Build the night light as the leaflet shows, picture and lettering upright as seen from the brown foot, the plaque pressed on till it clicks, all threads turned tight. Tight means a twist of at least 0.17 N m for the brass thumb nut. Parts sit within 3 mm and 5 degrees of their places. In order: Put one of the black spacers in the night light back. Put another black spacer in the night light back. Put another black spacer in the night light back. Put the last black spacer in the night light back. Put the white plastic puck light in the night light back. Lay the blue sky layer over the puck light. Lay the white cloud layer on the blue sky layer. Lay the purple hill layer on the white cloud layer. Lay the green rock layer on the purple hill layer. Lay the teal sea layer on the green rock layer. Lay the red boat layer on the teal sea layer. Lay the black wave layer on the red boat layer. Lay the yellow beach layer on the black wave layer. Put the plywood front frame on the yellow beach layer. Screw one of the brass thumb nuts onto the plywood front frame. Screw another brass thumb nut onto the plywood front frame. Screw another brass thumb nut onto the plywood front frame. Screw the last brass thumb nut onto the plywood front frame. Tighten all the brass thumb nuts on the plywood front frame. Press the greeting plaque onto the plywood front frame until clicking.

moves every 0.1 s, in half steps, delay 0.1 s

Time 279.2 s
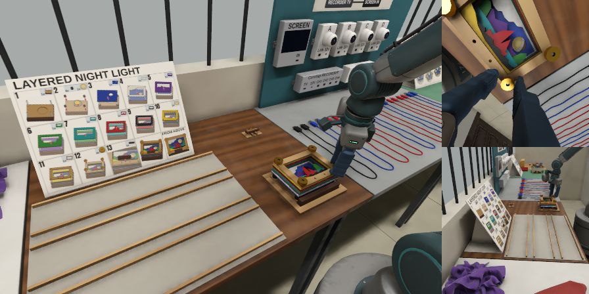C536 R586607384504599514525486596033e592484302

R485498496500388502500
R484498493500388502500
R486498492499388502500
R487498489500386500500
R491498485500384500500
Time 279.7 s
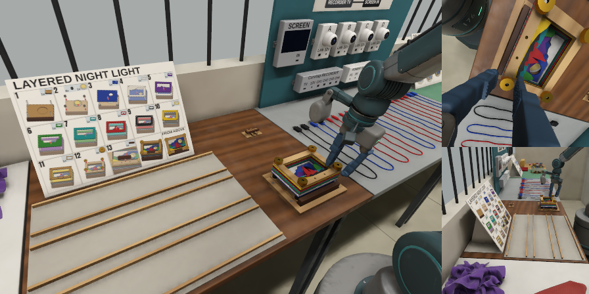C536 R582607383490599511431486571033e592484302

R493496482500380503500
R497498481499378503500
R499498482498378501500
R503498484500378500500
R507498483500378502500
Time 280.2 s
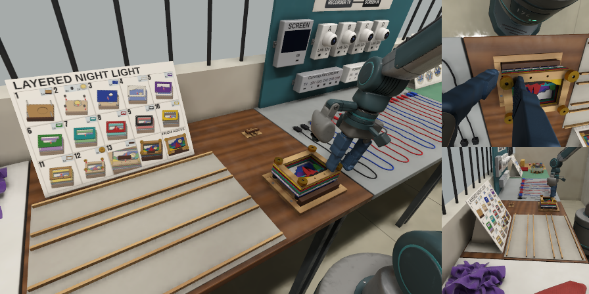C536 R581607379487599496405486471033e592485306

R512498483499378502500
R514498488500378500500
R516498491500378500500
R518498495500378500500
R516498500500378500500
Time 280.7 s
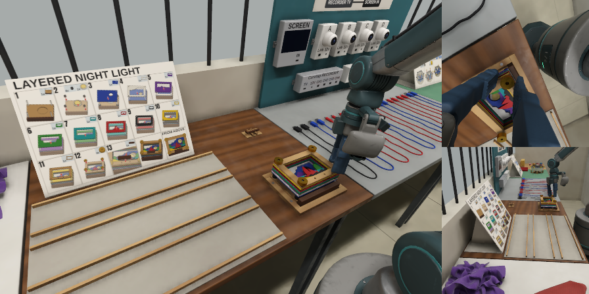C536 R584607377496599487474486404033e591485310

R516498501500378500500
R515498505500378500500
R514498508500378500500
R510498513500378500500
R505498515500378500500
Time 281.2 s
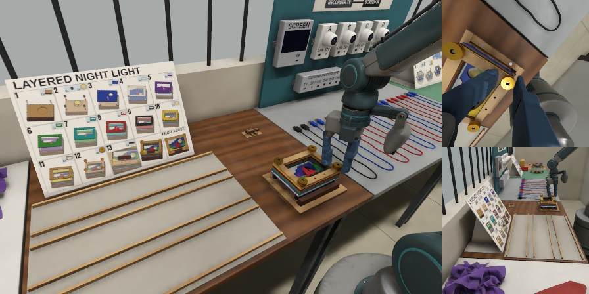C536 R589607378511599491582486444033e591485309

R498500513500386500467
R498500507502428499500
R498498502502474500500
hold
R498498498500510500500
